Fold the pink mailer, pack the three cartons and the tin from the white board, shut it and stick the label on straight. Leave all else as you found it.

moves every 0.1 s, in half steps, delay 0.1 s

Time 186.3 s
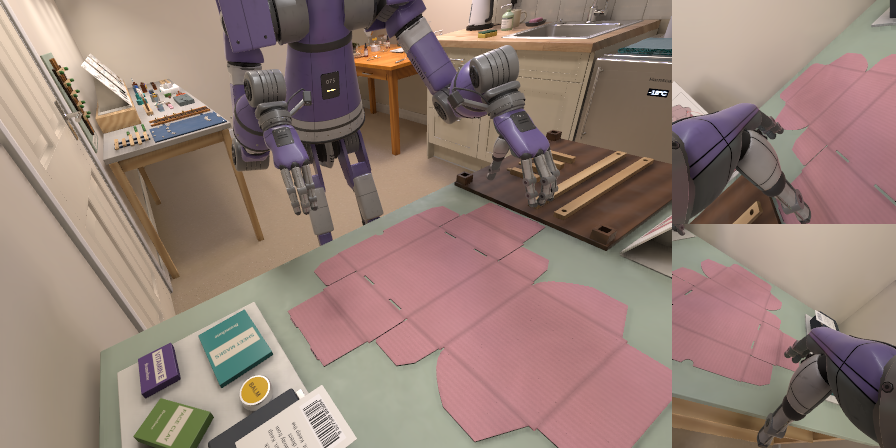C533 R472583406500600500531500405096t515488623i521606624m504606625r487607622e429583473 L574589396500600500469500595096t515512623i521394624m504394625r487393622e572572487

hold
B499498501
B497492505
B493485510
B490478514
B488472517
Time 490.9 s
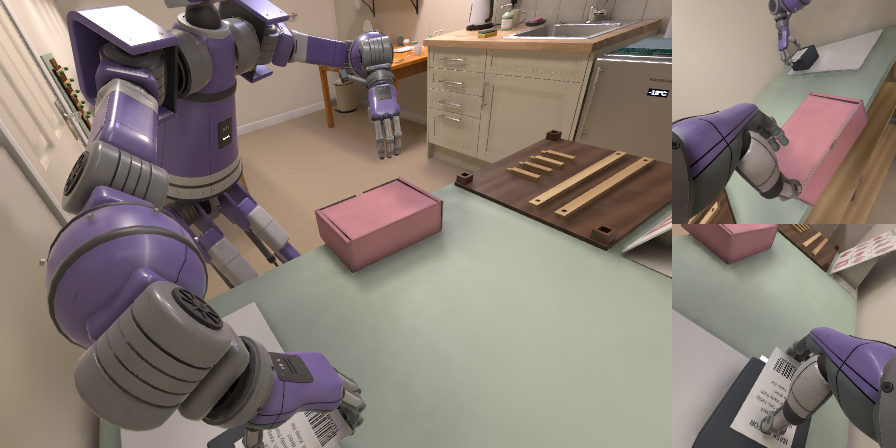C533 R476597297482598489583521552086t515499624i521604625m504596625r487596622e425542346 L517580441500600491496509600052t515487624i522420626m504420625r488419621e510544542

R502494499t500506500i500501500m501495500r500495500
R502494499t500505500m501495500r500495500
R501494502t500505500m500500501r500495500
R501494502t500505500m500501500r500495500
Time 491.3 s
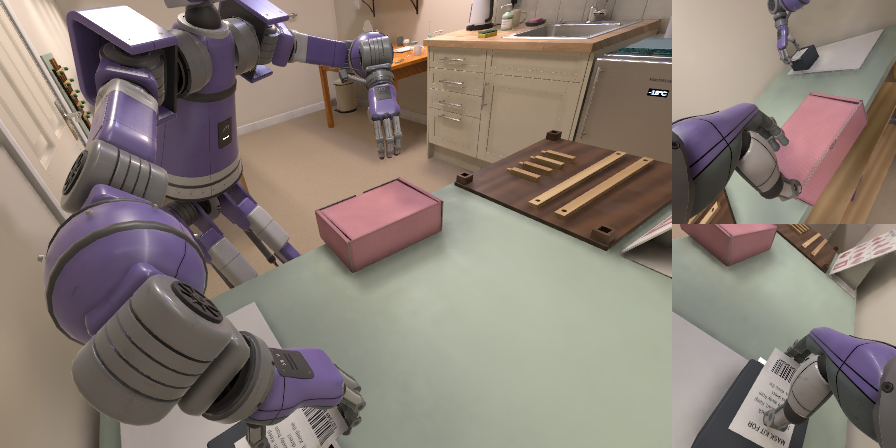C533 R477596297482598489583521552077t515506624i521604625m504592625r487590621e425541346 L517580441500600491496509600052t515487624i522420626m504420625r488419621e510544542

R501494502t500504500r500495500
R503494501t500504500r500495500
R503494501t500504500r500495500
R502494499r500495500
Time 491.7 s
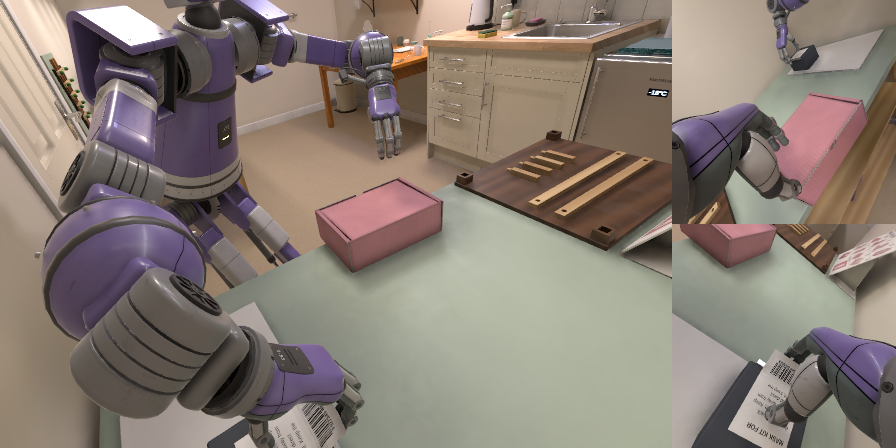C533 R477595297482598489583521552072t515511624i521604625m504593625r487584621e425541346 L517580441500600491496509600052t515487624i522420626m504420625r488419621e510544542

R500494500t500503500r500495500
R501496502t500503500r500495500
R503496501r500495500
R503498501t500502500r500495500
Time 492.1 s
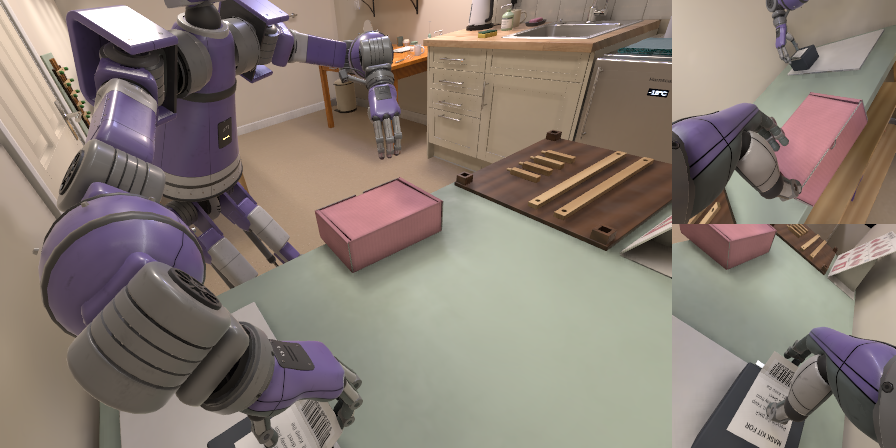C533 R477594298482598489583521552068t515515624i521604625m504593625r488577621e424541346 L517580441500600491496509600052t515487624i522420626m504420625r488419621e510544542

R503498503t500502500r500495500
R503498503t500502500r500495500
R503498503t500502500r500495500
Rt500502500r500495500
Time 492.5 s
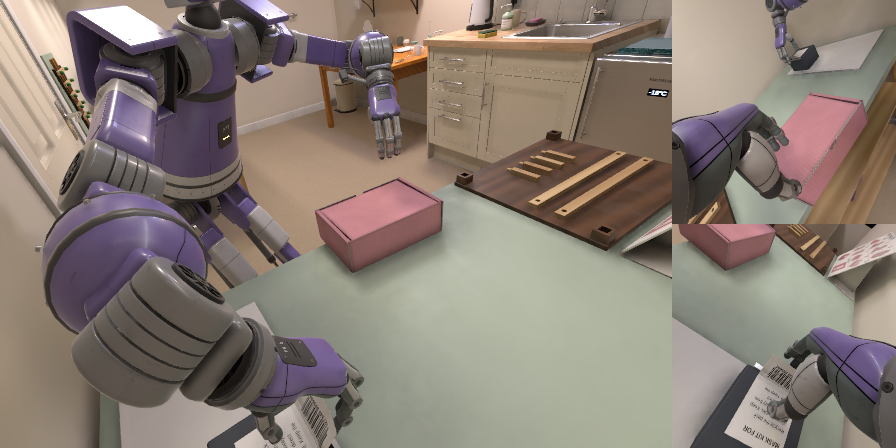C533 R478593298482598489583521552066t515517624i521604625m504593625r488571622e425541346 L517580441500600491496509600052t515487624i522420626m504420625r488419621e510544542

R503500503t500502500r500495500
R505498502t500502500r500495500
Rt500502500r500495500
R503498501t500502500r500495500
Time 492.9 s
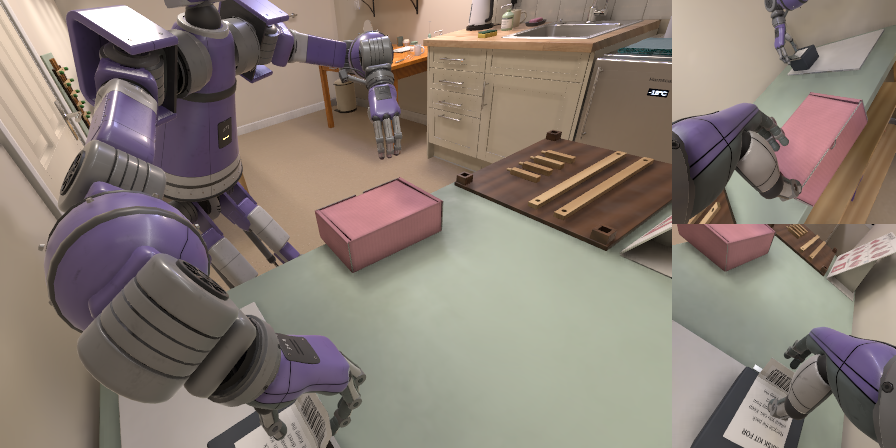C533 R478593299482598489583521552064t515520624i521604625m504593625r488565622e425541346 L517580441500600491496509600052t515487624i522420626m504420625r488419621e510544542

R503500503t500502500r500495500
R503500503t500501500i500496501m500498500r499517502
R505500502t501510498i500490503m500495500r500531500
R505498502t500502500i500494500r500498500
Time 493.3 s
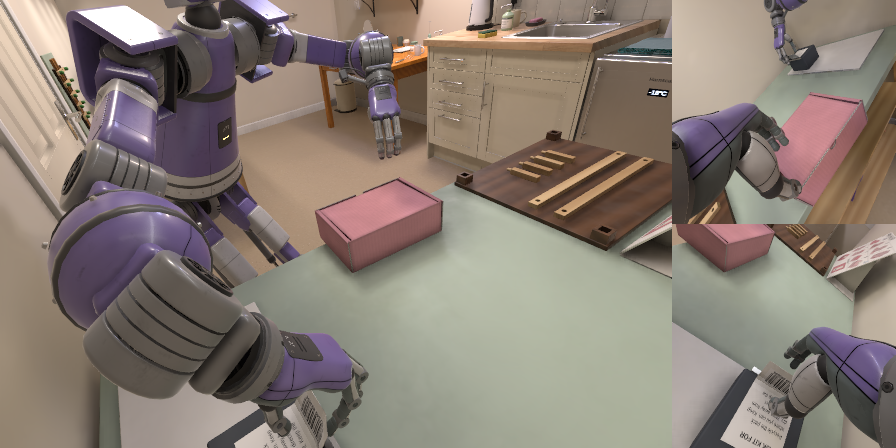C533 R479593299482598489583521552061t515522624i521603625m504592625r487563622e425541346 L517580441500600491496509600052t515487624i522420626m504420625r488419621e510544542

Rt500501500m500495500r501490498
R503498501t499499501m500495500r501495498
R503498501i500497499m500495500r500501499
R503500503i500495500m500495500r500496500
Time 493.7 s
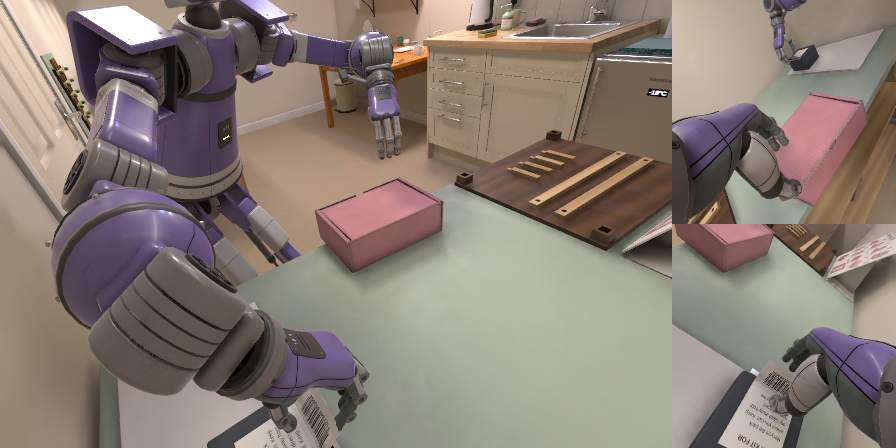C533 R480593299482598489583521552051t515525624i521597625m504586625r488568622e425541346 L517580441500600491496509600052t515487624i522420626m504420625r488419621e510544542

Rt500502500i500494500m500495500r500495500
R501500502t500502500i500494500m500495500r500494500
Rt500503500i500494500m500495500r500494500
Ri500494500m500495500
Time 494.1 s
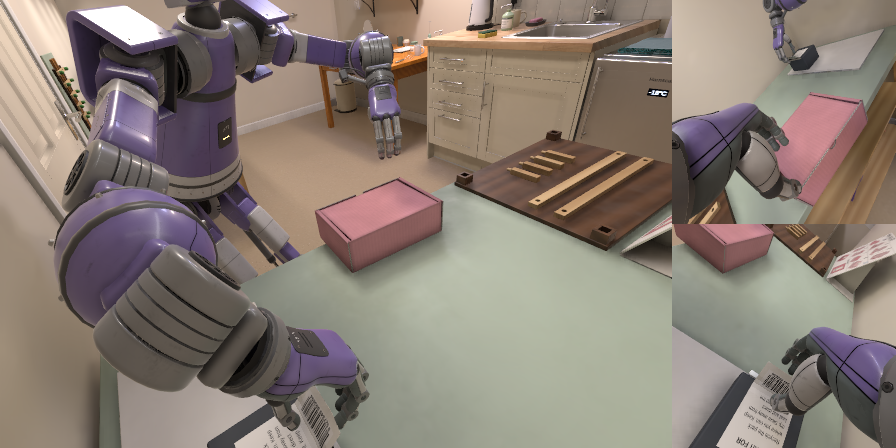C533 R480593300482598489583521552043t515527624i521590625m504580625r488566622e425541346 L517580441500600491496509600052t515487624i522420626m504420625r488419621e510544542

Rt500503500i500494500m500495500r500494500
Rt500503500i500494500m500495500r500494500
Rt500503500i500495500m500495500r500494500
Rt500503500i500495500m500495500r500494500
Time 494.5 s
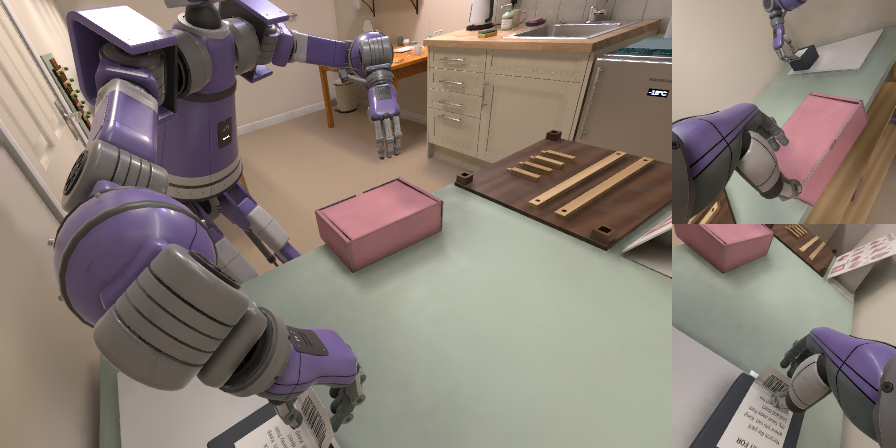C533 R480592300482598489583521552033t515530624i521582625m504574625r487559622e425541346 L517580441500600491496509600052t515487624i522420626m504420625r488419621e510544542

Rt500503500i500495500m500495500r500494500
Rt500504500i500495500m500495500
Rt500504500i500496500m500495500
Rt500504500i500495500m500495500
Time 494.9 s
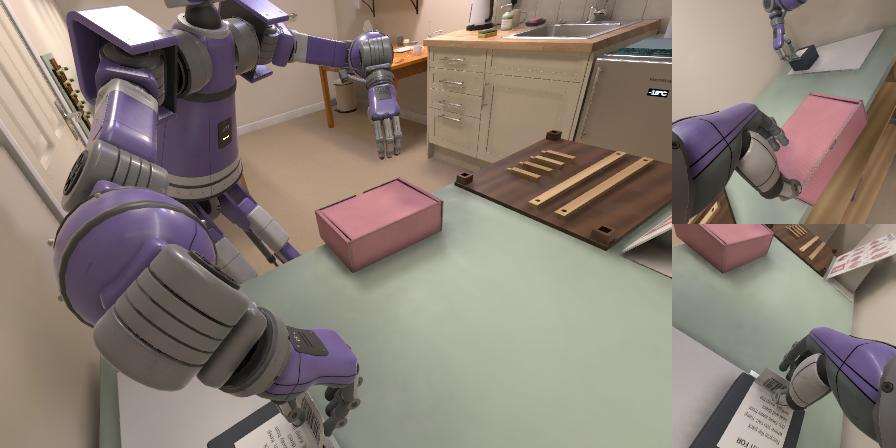C533 R480593300482598489583521552023t515533624i521576625m504567625r487552622e425541346 L517580441500600491496509600052t515487624i522420626m504420625r488419621e510544542

Rt500504500i500496500m500495500
Rt500504500i500496500m500495500
Rt500504500i500496500m500495500
Rt500505500i500496500m500495500
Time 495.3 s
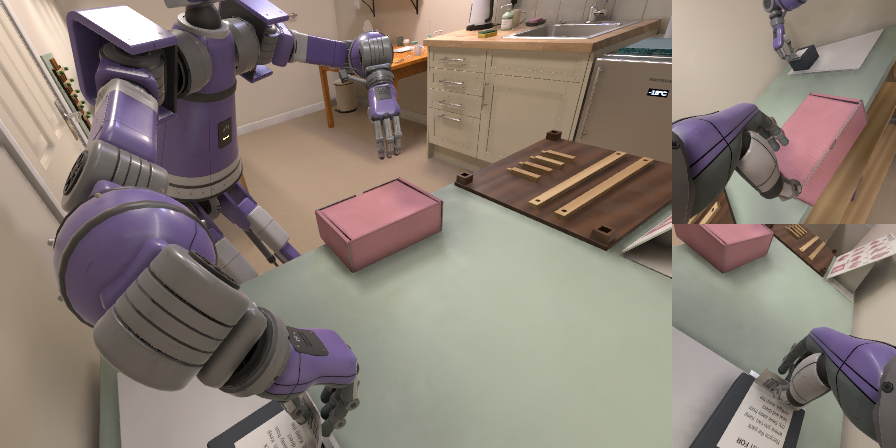C533 R480593300482598489583521552013t515538625i521571625m504561625r487551622e425541346 L517580441500600491496509600052t515487624i522420626m504420625r488419621e510544542

Ri500496500m500495500
Ri500496500m500495500
Rt499500500i500496500m500495500
Ri500496500m500500499
